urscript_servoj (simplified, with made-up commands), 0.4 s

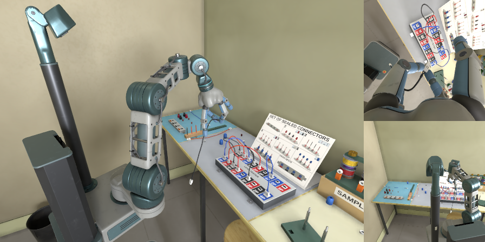R joints 92 -111 5 79 55 73 53, 454 -160 378, 33 -14 -93, -2 -99 14, 6, tips 0 -12 156, 97 0 156, 0 13 156, -97 0 156. Torso joints 593. Base. Camera -200 -644 731, 61 68 -40, 73 -68 -5
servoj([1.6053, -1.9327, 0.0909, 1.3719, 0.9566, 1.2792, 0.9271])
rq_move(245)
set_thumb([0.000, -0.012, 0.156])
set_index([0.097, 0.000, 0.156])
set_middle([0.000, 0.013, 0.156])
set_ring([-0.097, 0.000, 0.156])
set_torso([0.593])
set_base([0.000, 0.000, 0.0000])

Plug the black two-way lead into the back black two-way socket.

servoj([1.5941, -1.9273, 0.0952, 1.3671, 0.9666, 1.2796, 0.9224])
rq_move(255)
set_thumb([0.000, 0.009, 0.143])
set_middle([0.000, -0.019, 0.134])
set_base([0.014, 0.000, -0.0547])
